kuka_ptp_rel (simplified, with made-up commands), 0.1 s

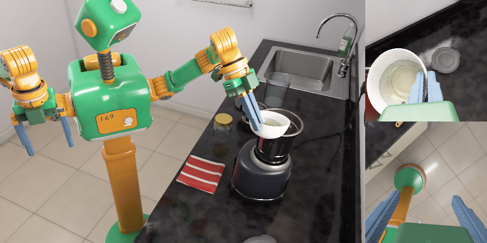R joints 156 20 -134 57 -34 115 -155, 337 -182 368, 0 0 -100, 0 -100 0, 80. L joints 143 38 -107 58 -89 100 -147, 460 321 392, 51 26 -82, 39 -92 -5, 4. Torso joints 861. Camera 939 -58 855, -74 27 -62, 34 94 0

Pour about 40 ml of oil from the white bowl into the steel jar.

R: PTP_REL {A1 -0.07, A2 0.01, A3 -0.02, A4 -0.09, A5 -0.04, A6 0.01, A7 -0.09}
L: PTP_REL {A1 0.88, A2 3.73, A3 0.53, A4 1.01, A5 -0.72, A6 -1.57, A7 -1.17}
L: GRIP(0.4)
